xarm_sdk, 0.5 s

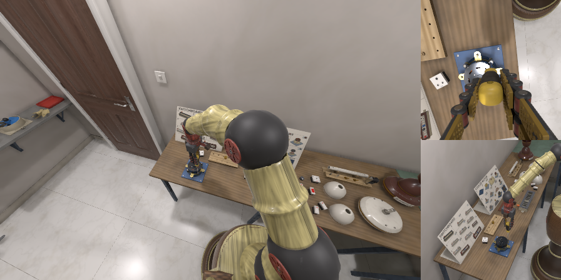R 502 315 237, -1 0 -100, -94 33 1, 31. Base. Camera 54 201 958, 64 4 -77, 7 -100 0
arm.set_servo_cartesian([502.3, 315.1, 236.7, 179.6, 0.0, -109.5])
arm.set_gripper_position(197)
base.move(0.0, 0.0, 0.0)

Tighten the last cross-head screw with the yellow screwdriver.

arm.set_servo_cartesian([503.0, 316.6, 236.7, 179.4, 0.3, -44.7])
arm.set_gripper_position(139)
base.move(0.1, -0.1, 0.0)
